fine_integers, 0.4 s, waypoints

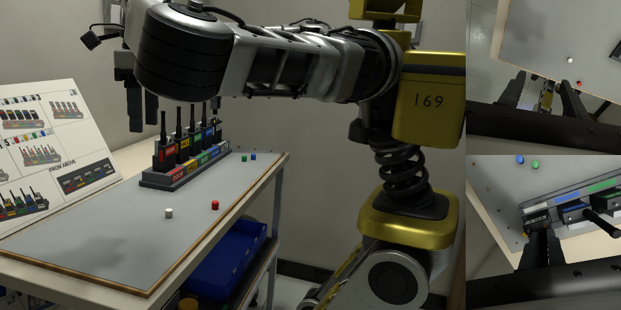R 560 -210 979, 0 0 -100, -9 100 0, 13. L 351 336 1039, 0 0 -100, 33 -94 0, 54. Base. Camera -120 833 1180, 48 -83 -28, -86 -51 4
55999,-20980,97930,1361,-31368,24,1347,35051,33600,103881,30935,5300,19,5417,0,0,0

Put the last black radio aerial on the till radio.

56132,-20792,97718,1811,-31376,-28,0,35037,33596,103894,30930,5303,17,5417,0,3,5
